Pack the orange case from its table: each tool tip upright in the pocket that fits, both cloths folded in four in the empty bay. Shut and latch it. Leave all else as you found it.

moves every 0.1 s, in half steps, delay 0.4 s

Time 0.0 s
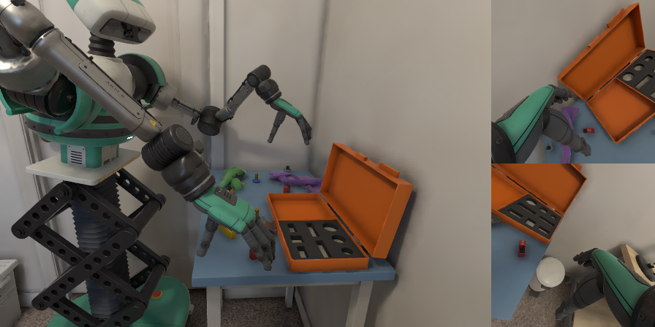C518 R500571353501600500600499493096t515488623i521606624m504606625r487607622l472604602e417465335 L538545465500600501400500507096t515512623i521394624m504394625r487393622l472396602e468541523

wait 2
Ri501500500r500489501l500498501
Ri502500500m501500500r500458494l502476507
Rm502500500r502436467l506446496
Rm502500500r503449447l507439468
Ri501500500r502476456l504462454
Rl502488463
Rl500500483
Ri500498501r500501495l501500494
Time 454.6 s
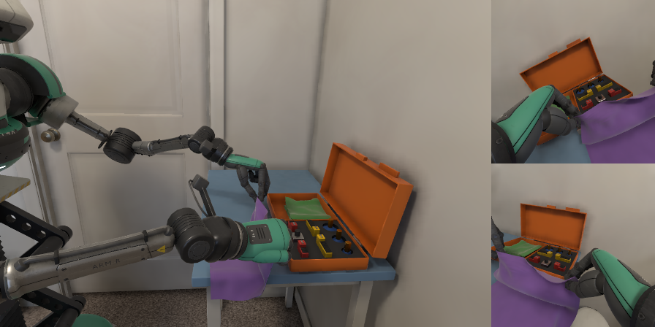C518 R519578366521579557595469508000t516537625i524549625m508549627r490543556l478542551e410544297 L514574418532592478405531492000t514464625i523453625m507452626r490457556l478458551e402554467

hold
hold
hold
hold
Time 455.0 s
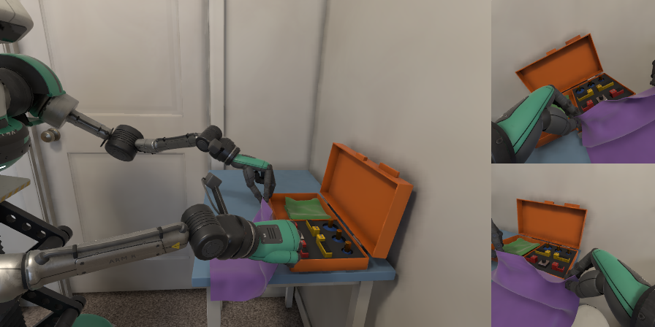C518 R522578366519581556596472508000t516537625i524549625m508549627r490543556l478542551e413543300 L517575418529593478404528492000t514464625i523453625m507452626r490457556l478458551e405551464

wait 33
R494498498502498498500 L494500498500500498500
R488498499502498494500 L488500499502500496500
R480500497503500490500 L478500499502500492500
R474500496503500488500e476502471 L470498500501500488500
R468502494505498486500 L464502498501500486500
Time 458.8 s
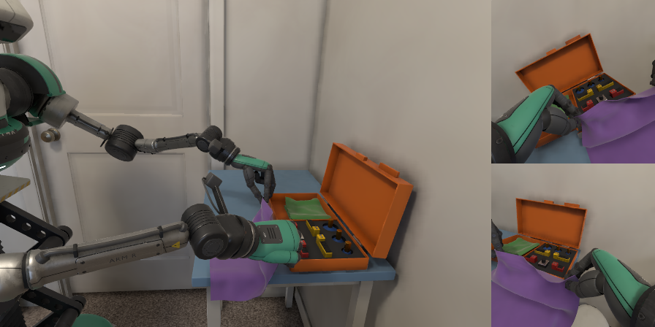C518 R522578366519581556596472508000t516537625i524549625m508549627r490543556l478542551e413543300 L517575418529593478404528492000t514464625i523453625m507452626r490457556l478458551e405551464

R466502496505498486500 L462502498501500484500
R464506498505498486500 L462506498501500484500e461528522
R466506498505498486500 L464506498501500484500e461526520
R468508496507498484500 L464510496501500484500e461528514
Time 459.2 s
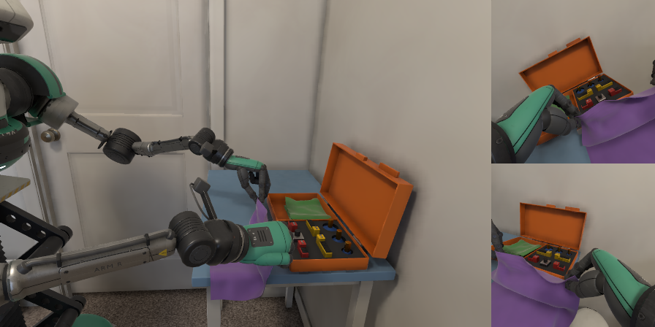C518 R518579365524578557594466508000t516537625i524549625m508549627r490543556l478542551e409544296 L513575418534591479406534492000t514464625i523453625m507452626r490457556l478458551e401555467

R470512496507498484500 L464514496501500484500
R470514496505498486500 L466514498501500484500
R470514498505496486500 L466514498501500486500
R472514498505496486500 L466514498501500486500
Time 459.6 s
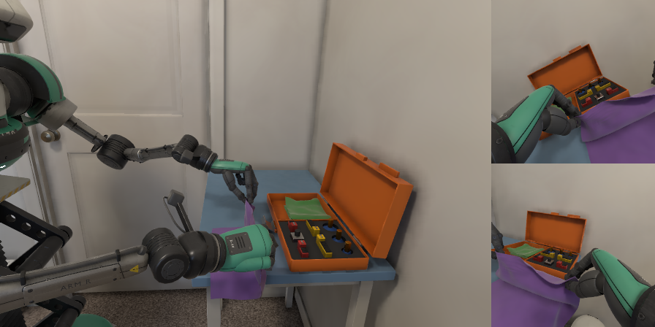C518 R512579365531573560589456508000t515537625i524549625m508549627r490543556l478542551e402546291 L506576417545587480411545493000t514464625i523453625m507452626r490457556l478458551e392562472

R474512496505498486500 L470514498501500486500
R474514498503498488500 L474516500501500488500
R476514499503498490500 L476518499502498492500
R480514499503498490500 L478518499500498492500
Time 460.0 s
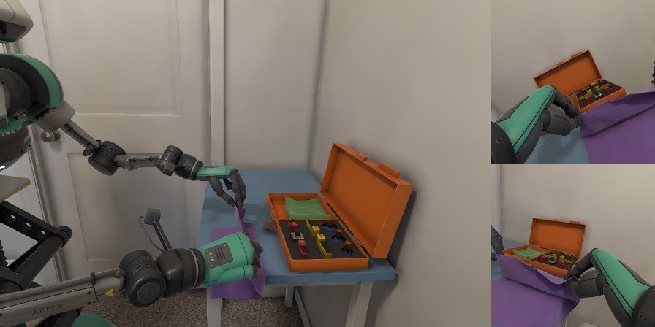C518 R505582364538567564583445507000t515537625i524549625m508549627r490543556l478542551e396549288 L498579417555581480417555493000t514464625i523453625m507452626r490457556l478458551e383568474

R480514497503498490500 L478516499500500492500
R480514497502500492500 L478516497500500492500e472512500
R480514497501500490500 L478516497502500492500
R480514499503498490500 L478518497502500492500
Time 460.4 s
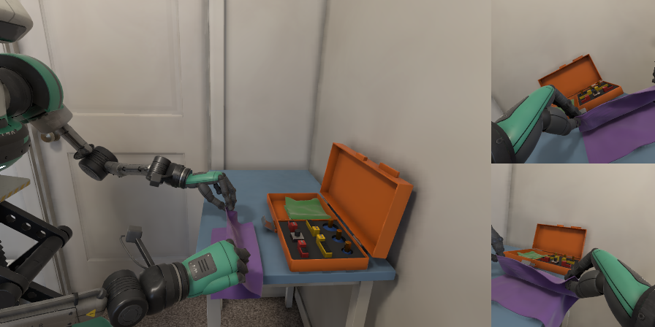C518 R500585363544561566578437507000t515537625i524549625m508549627r490543556l478542551e392550286 L492582416562576481422562494000t514464625i523453625m507452626r490457556l478458551e375573473

R482512499504498492500 L480516499502500492500
R488508499502498494500 L484512499
R492506498 L490506501500500496500
R496504498500500498500 L496502500
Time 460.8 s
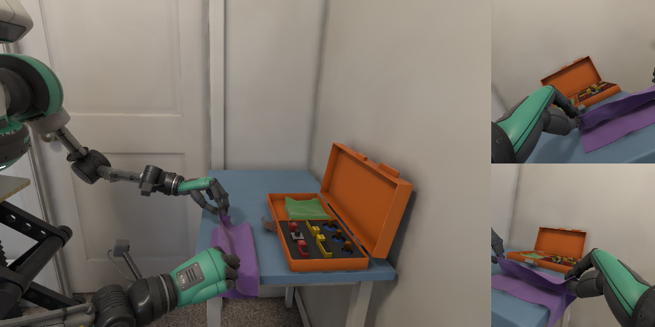C518 R496588363548557567573432506000t515537625i524549625m508549627r490543556l478542551e389552286 L488585416566573481425566494000t514464625i523453625m507452626r490457556l478458551e369576472

hold
hold
hold
hold
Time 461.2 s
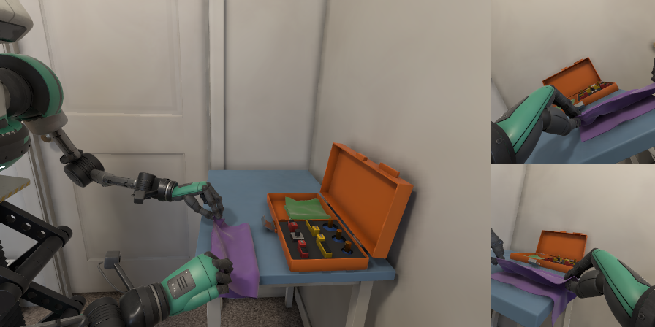C518 R493590362549554569569428506000t515537625i524549625m508549627r490543556l478542551e388552285 L484588415569570482428570494000t514464625i523453625m507452626r490457556l478458551e364578471

hold
hold
hold
hold
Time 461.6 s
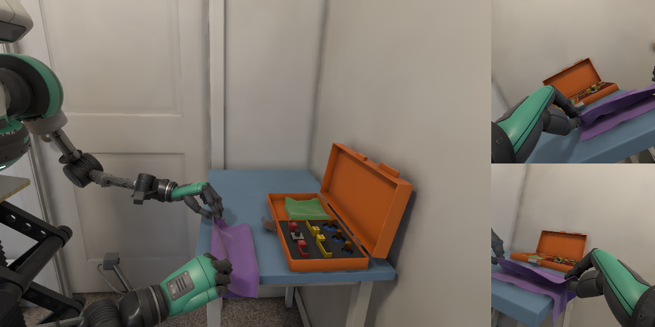C518 R493590362550553568569428506000t515537625i524549625m508549627r490543556l478542551e388552285 L484588415569569482429570494000t514464625i523453625m507452626r490457556l478458551e363578471

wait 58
L498500500
R498502500500498498500 L496502500
R494506498502498494500 L494506500
R492508496502498494500 L492506500
R492512498502496494500 L490506501
R494510498500496494500 L490506501
R494506498500498494500 L494506500
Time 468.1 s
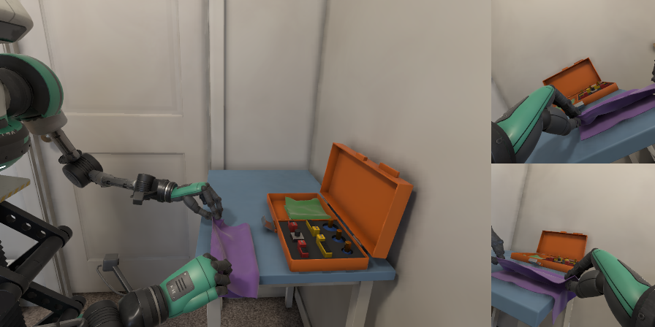C518 R493590362550553569568427506000t515537625i524549625m508549627r490543556l478542551e388552285 L484588415569570481429570494000t514464625i523453625m507452626r490457556l478458551e363578471

R496504498 L496504500
hold
R500500500500498500500
hold
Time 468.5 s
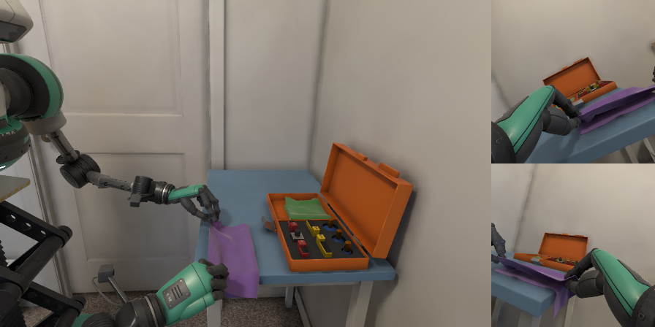C518 R491592362551550570565424508000t515537625i524549625m508549627r490543556l478542551e388552286 L482590415569570481429570494000t514464625i523453625m507452626r490457556l478458551e361579470

hold
hold
hold
Rt501513495i498496498m498494496l500500501 Lt502487496i499503499m499505497
